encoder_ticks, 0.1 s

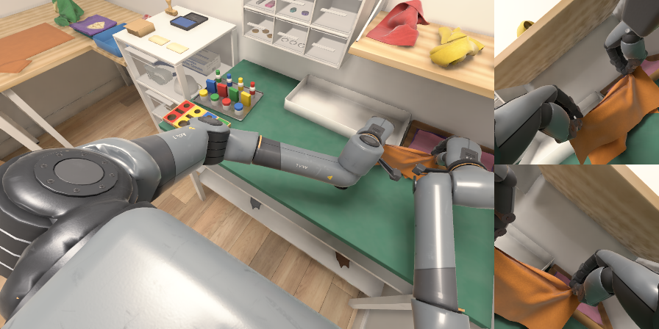R joints 16 14 -11 92 -10 -40 28, 709 -243 116, 52 -2 -85, 85 -3 52, 0, tips 16 47 120, 24 53 124, 6 55 126, -13 48 121. L joints 53 23 -74 82 -13 -59 90, 673 -75 114, 50 -7 -86, -85 12 -51, 0, tips 18 -47 119, 25 -59 124, 6 -57 123, -13 -54 121. Torso joints 587. Base. Camera 111 37 610, 48 29 -83, 52 -85 0
2227,2208,1926,3093,1938,1596,2370,0,16,47,120,24,53,124,6,55,126,-13,48,121,2646,2307,1212,2980,1901,1378,3073,0,18,-47,119,25,-59,124,6,-57,123,-13,-54,121,587,0,0,2048

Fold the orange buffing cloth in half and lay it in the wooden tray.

2223,2202,1930,3097,1927,1599,2375,0,22,72,106,23,34,115,6,43,119,-13,48,121,2645,2308,1212,2982,1901,1376,3072,0,22,-70,106,23,-39,115,6,-49,119,-13,-54,121,587,12,-1,1981
